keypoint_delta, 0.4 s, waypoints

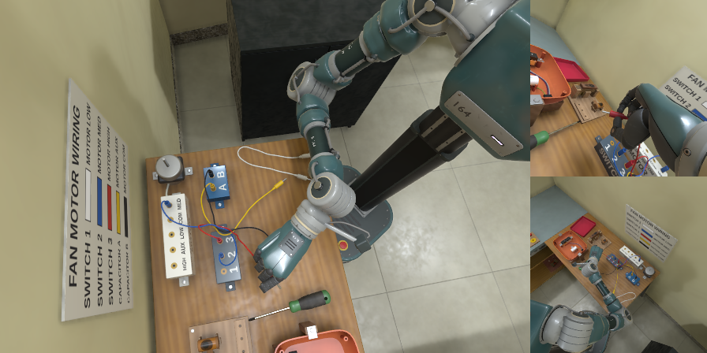R 47 690 17, -32 88 -35, -58 -47 -67, 1, tips 18 34 107, 19 56 108, 6 45 63, -10 43 56, -22 42 51. Base. Camera 865, 5 94 33, 100 -6 0

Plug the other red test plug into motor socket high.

R458493500455482503469485505t500507497i501494497m500500500r499499500l500500500 B500500500
